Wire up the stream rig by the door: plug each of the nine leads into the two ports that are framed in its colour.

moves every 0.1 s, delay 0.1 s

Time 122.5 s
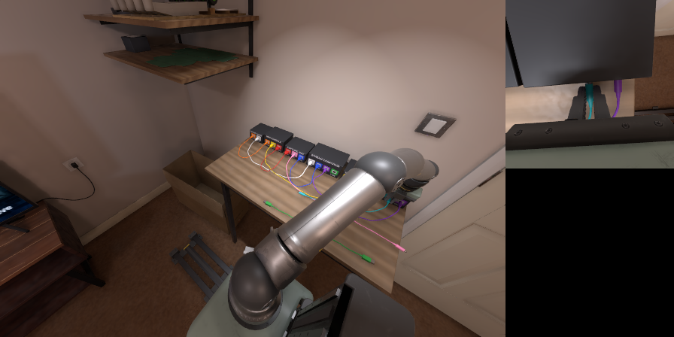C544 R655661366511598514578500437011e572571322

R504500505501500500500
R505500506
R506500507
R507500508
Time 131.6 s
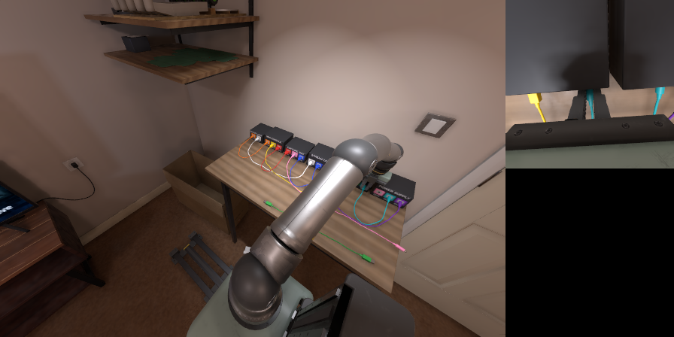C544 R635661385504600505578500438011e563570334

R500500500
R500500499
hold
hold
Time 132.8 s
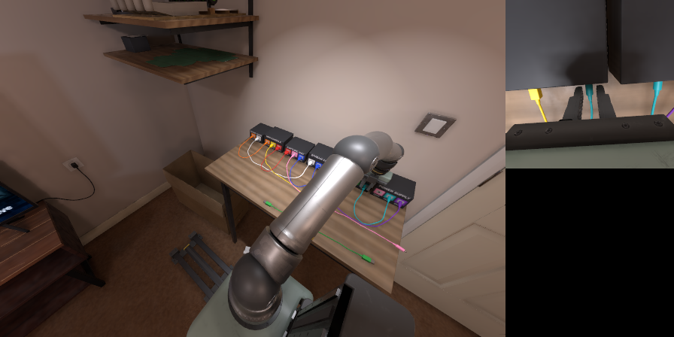C544 R633655379507600507576500435021e559561330

R497481457501521500500
R503491454501529499500
R506498456500533499500
R507500459500535499500
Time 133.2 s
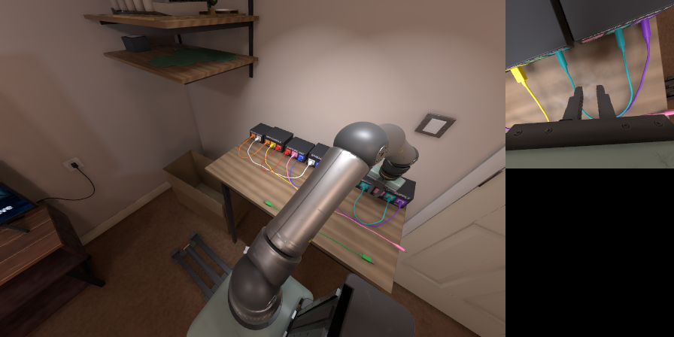C544 R633650360510599505544500410021e553551324

R507499461501535499500
R507500462500535499500
R507500463499535498500
R507500463499535498500
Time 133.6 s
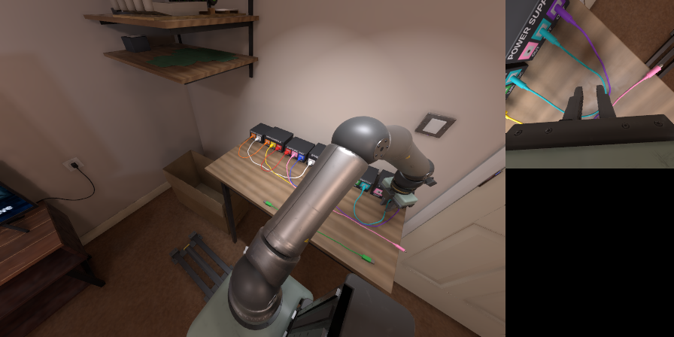C544 R636650343514599499491500400021e551549324

R507501461500535498500e501501500
R507504459499535499500e504503500
R507508459499532499500
R507514461499527499500
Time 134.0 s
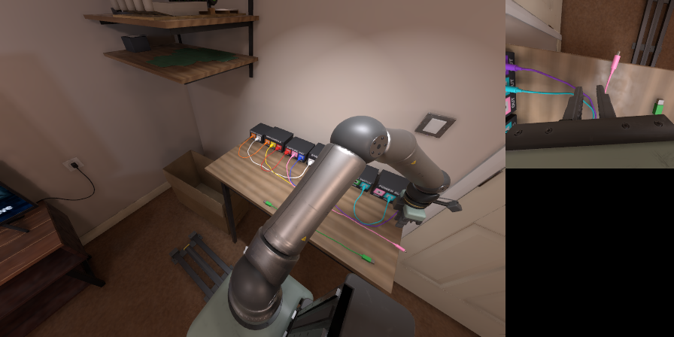C544 R639652325513599491442500419021e553550324

R506516466499520499500
R505514476499510499500
R502509487500503500500
R501503495
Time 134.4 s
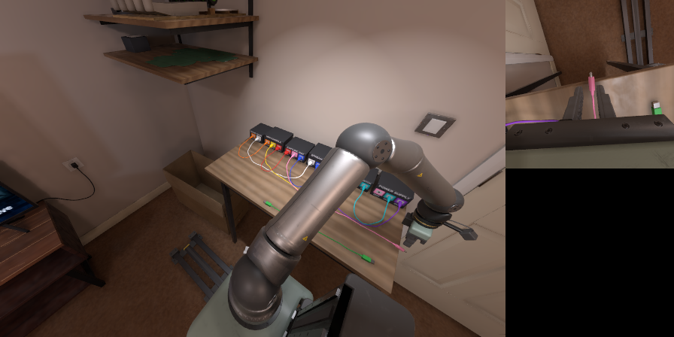C544 R641658314512599488427500431021e557554323

hold
hold
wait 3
R500500501
hold
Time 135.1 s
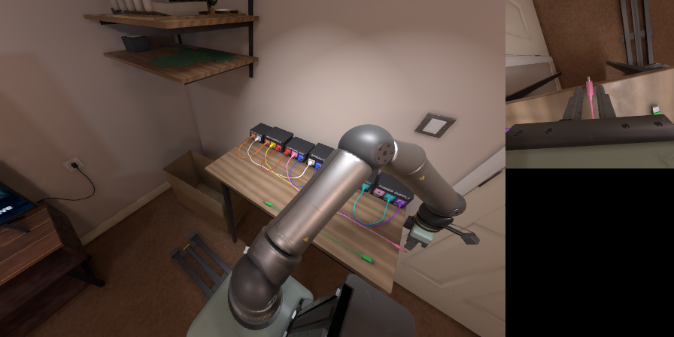C544 R641658314512599488427500431021e557554323

hold
hold
R498513502
R496525504
R497527503
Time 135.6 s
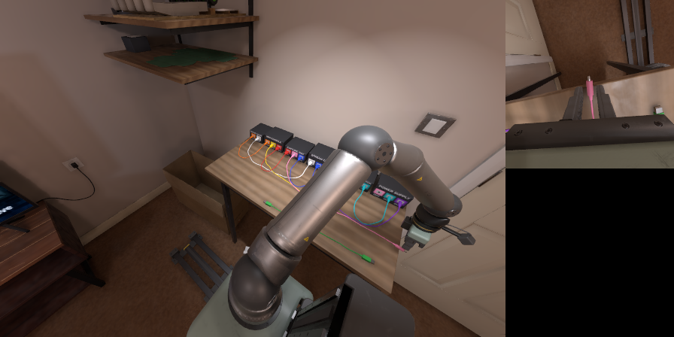C544 R641663315512599488427500431021e558556325

R499521501
R500513500
R500504500500500500480
R500501500
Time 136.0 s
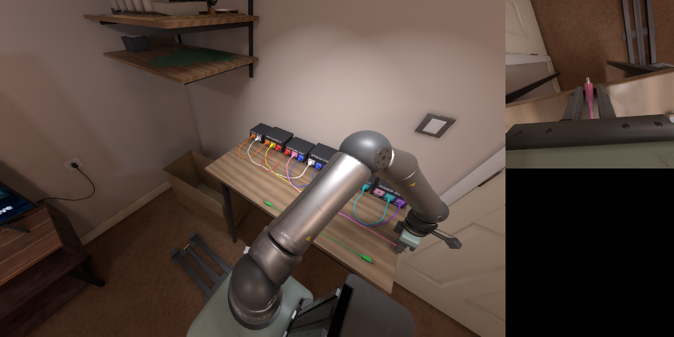C544 R640669315512599488427500431011e560559326

hold
hold
R500499501
R500491505500499500500
R500480510500496499500
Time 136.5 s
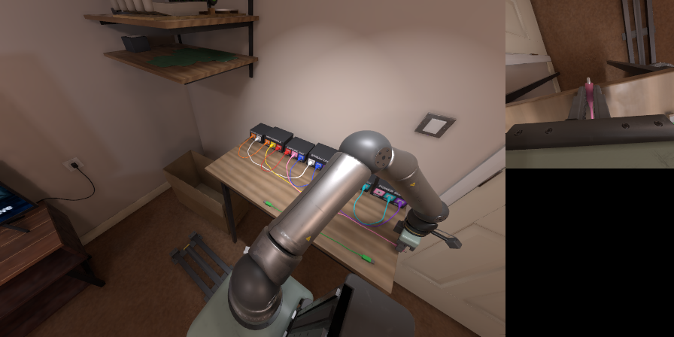C544 R640668316512599488428500431011e559558326

R499472517500486500500
R500470524499475500500
R500478530500469500500
R500489533500467500500
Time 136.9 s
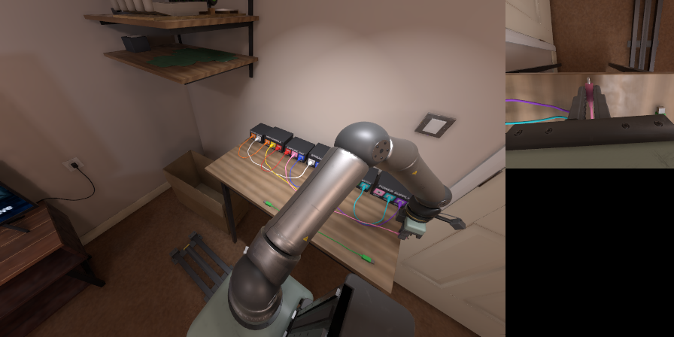C544 R640656328516598493461500408011e554551324

R501496532500467500500
R500499532500467500500
R500500531500467500500
R500501532500467500500
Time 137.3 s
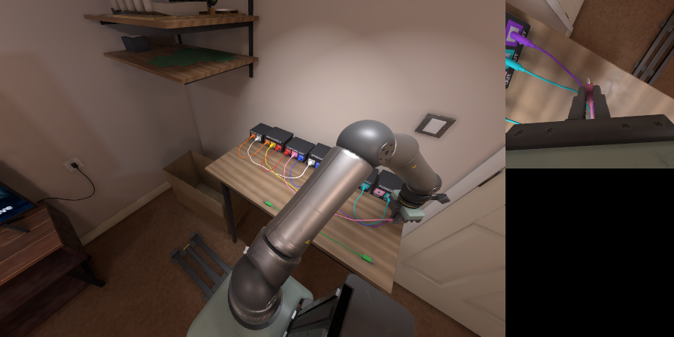C544 R640655342518598501511499401011e555550321

R500501531501466500500
R500500532501466500500
R501500534500467500500
R502502538500468500500
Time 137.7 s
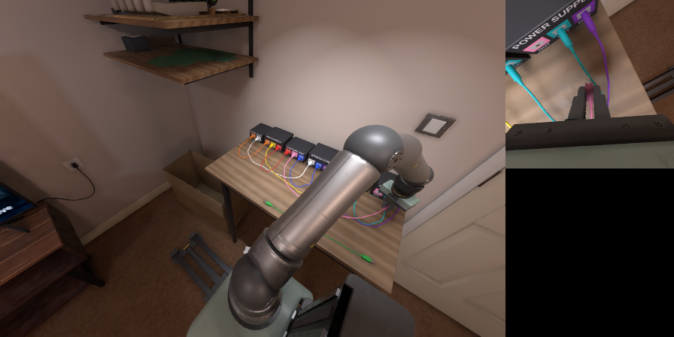C544 R640655355515598509554500416011e559553320

R505508537500472500500
R508513533501479499500
R509514524501489499500
R508511514
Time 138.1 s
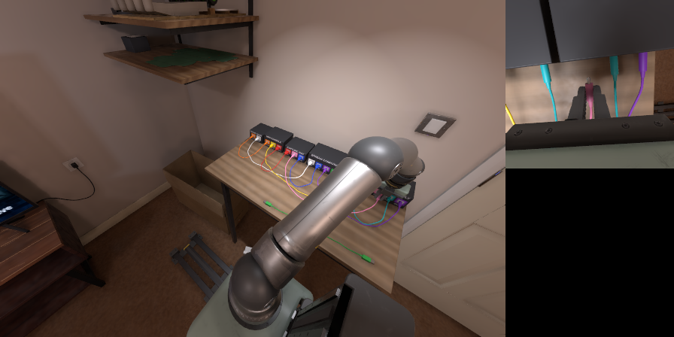C544 R644661370512598514578500437011e565562322

R505506507
R501502502500500500500
R500500500
hold
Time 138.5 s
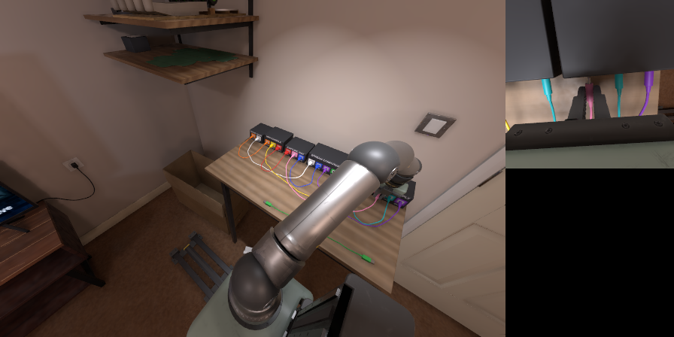C544 R645662371512598514578500437011e566564324

hold
R501499501
R503499503
R504500504
R504501505
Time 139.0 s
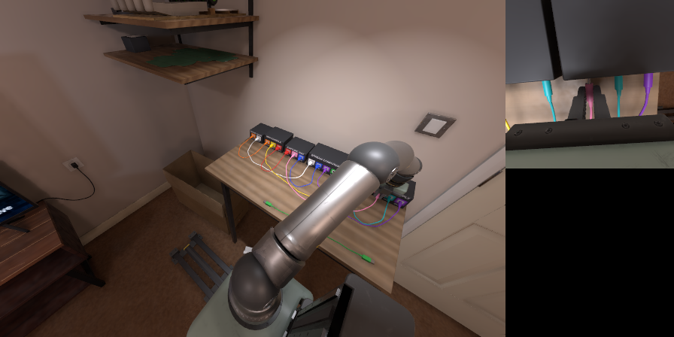C544 R646662372512598514578500437011e567566324

R504500505
R505500505
R505500506
R506500508
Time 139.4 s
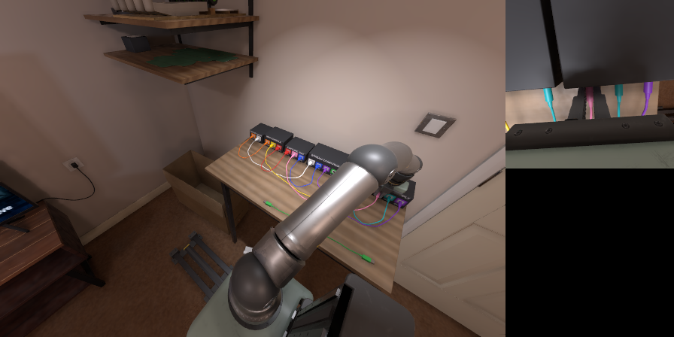C544 R647662374511598513578500437011e568568325

R507500509
R506500507
R503500504
R501500501
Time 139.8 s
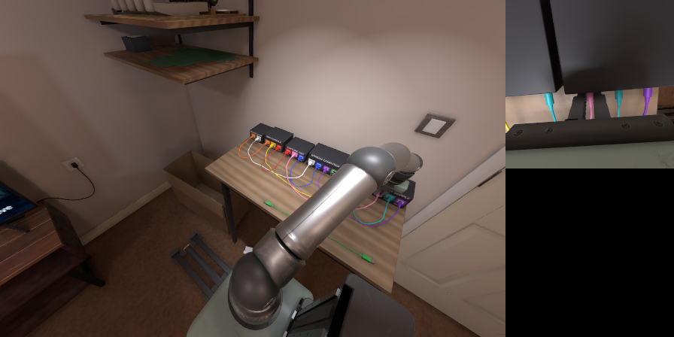C544 R648662375510599513578500437011e569569326

R500500500
hold
hold
R500500500500500500510
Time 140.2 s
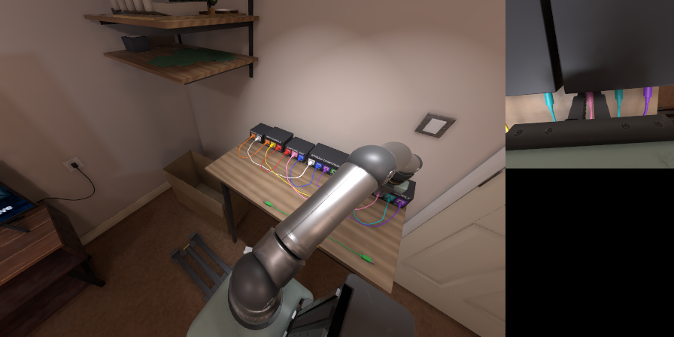C544 R647662374512598514578500437011e568568325

hold
hold
hold
R499498499
R496490495
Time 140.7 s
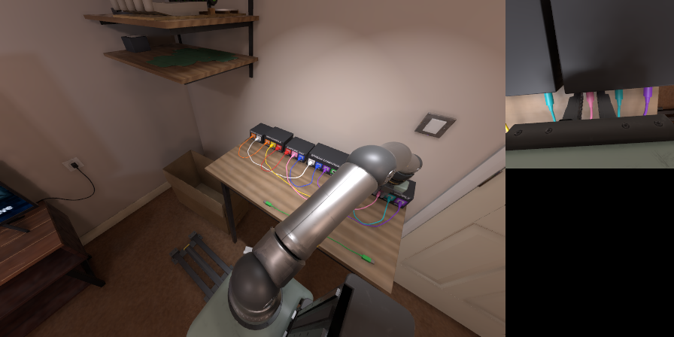C544 R647662374512598514578500437021e568568325

R491482488500501500504
R483476476500506500500
R477475466500512501500
R474483459500519501500
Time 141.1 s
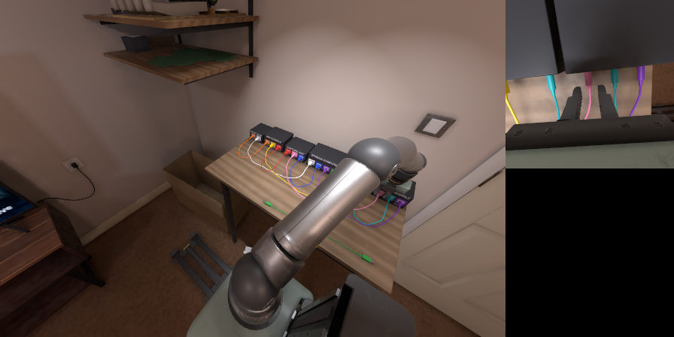C544 R640652364513598513571500430025e560554320

R473494457500526500500
R473499457500530500500
R474499457499532501500e476478492
R475500458499533501500e477482494
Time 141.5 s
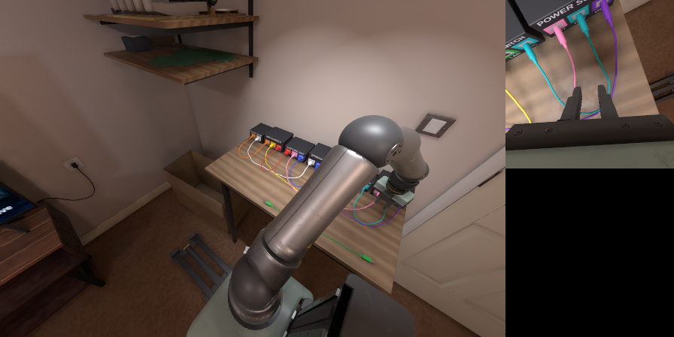C544 R629650345517598506535500406025e548542315

R476500458500534501500
R475500459500534501500
R475501458499533501500
R475503458499531500500
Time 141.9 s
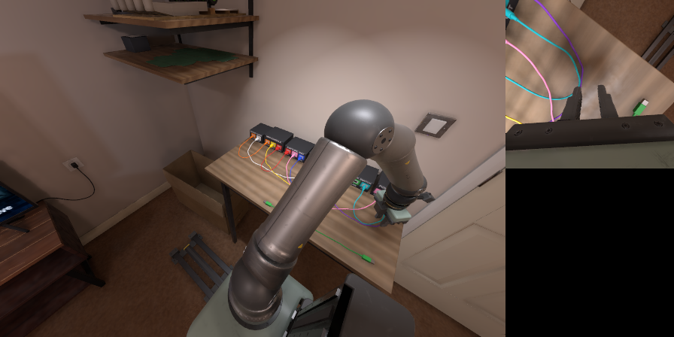C544 R617650326517598497483500401025e538535314

R475505458500530500500
R477511461500525500500
R480515467499518501500
R485515476499511501500
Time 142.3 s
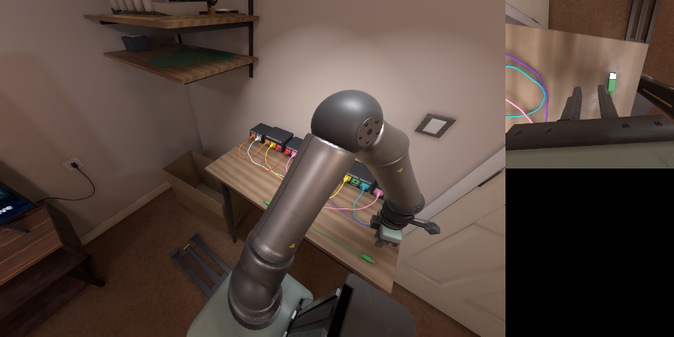C544 R607655309515598491448500415025e534533313

R490511484
R495506492500501500500
R499502498
hold
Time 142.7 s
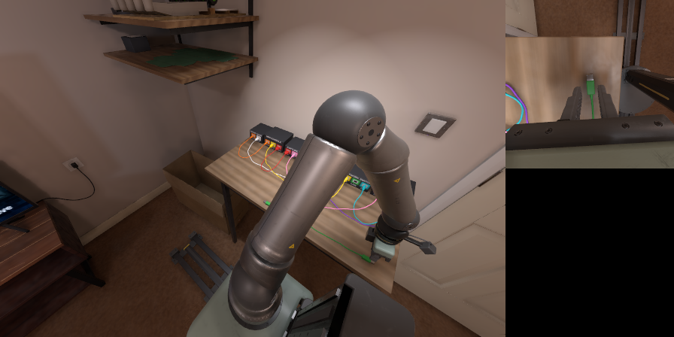C544 R605658305515598490444500417025e535533312

hold
R498512501
R496524502
R497527502
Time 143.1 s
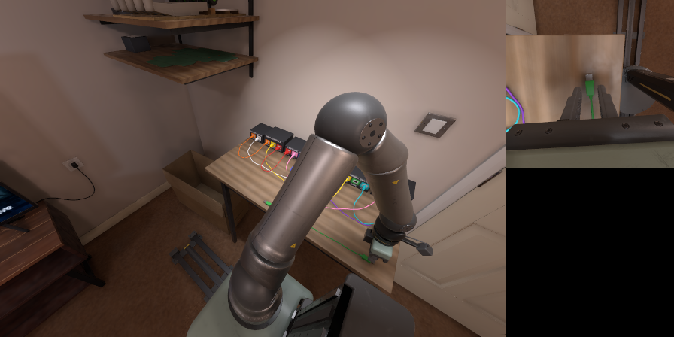C544 R604663305514598490444500417025e538535314

R499522501
R500513500
R500504500500500500476
hold
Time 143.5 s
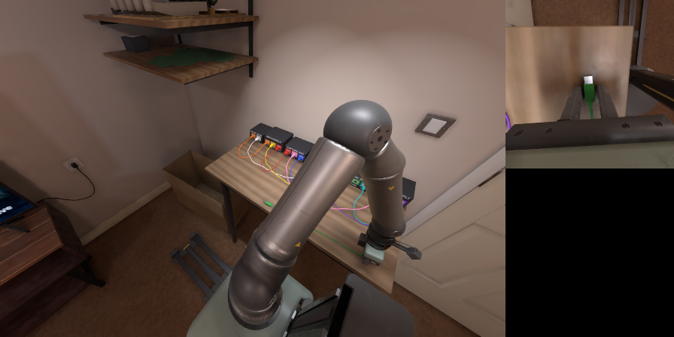C544 R603669306514598490444500417014e542538315

hold
hold
R500499501
R501490505
R502480510500498500500
